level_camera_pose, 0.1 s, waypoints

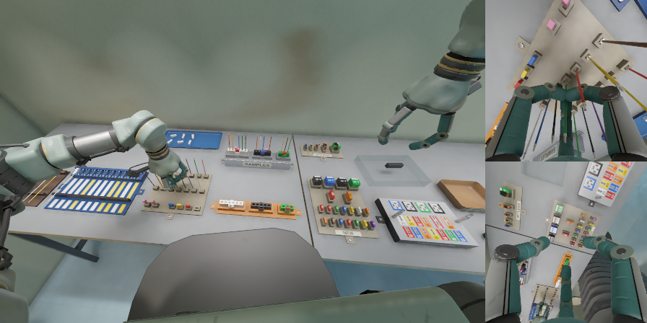R 390 273 328, 0 100 0, -28 0 -96, 58, tips 0 -37 146, 32 19 147, -32 18 147. L -244 499 346, 0 100 0, -89 0 45, 0, tips 0 6 131, 6 -3 132, -7 -4 132. Base. Camera 561, 0 74 67, 100 0 0
R598568332500600500472500404058t500500500i500500500m500500500 L439625337500600500411500545000t500500500i500500500m500500500 B500500500

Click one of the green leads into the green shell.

R598568332500600500472500404057i501500500m501499499 L440607337500600501411500545020t500482483i475513471m526514471
